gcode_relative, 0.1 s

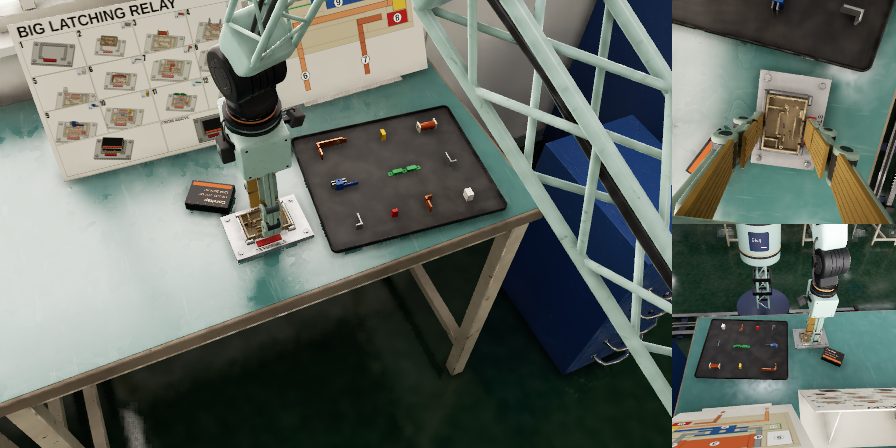R 831 226 48, 0 0 -100, -100 -2 0, 62. Camera 134 393 975, 54 -24 -81, -38 -92 2

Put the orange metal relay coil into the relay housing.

G91 G1 X3.3 Y-10.3 Z9.9 A0.0 B0.0 C2.4 S62.3
